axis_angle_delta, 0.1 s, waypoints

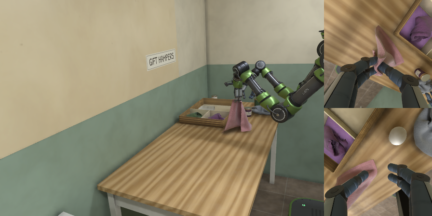R 570 -319 965, 10 10 -99, -69 -71 -14, 39, tips 0 -28 145, 12 28 147, -12 28 146. L 587 -40 1017, 4 -7 -100, 45 -89 8, 0, tips 0 9 145, 12 -7 146, -12 -6 147. Base. Camera 215 1605 1500, 47 -83 -29, -88 -47 -8

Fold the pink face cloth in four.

right position: 0.0 0.0 0.1; rotation: -0.39 0.03 0.92 0.8; gripper: 3.9; thumb: 0.0 -0.1 0.0; index: 0.0 0.0 0.0; middle: 0.0 0.0 0.0
left position: -0.7 2.2 2.3; rotation: -0.31 -0.06 0.95 1.3; thumb: 0.0 -1.6 -0.7; index: 0.0 1.2 -0.5; middle: 0.0 1.3 -0.6
base: 0.0 0.0 0.0
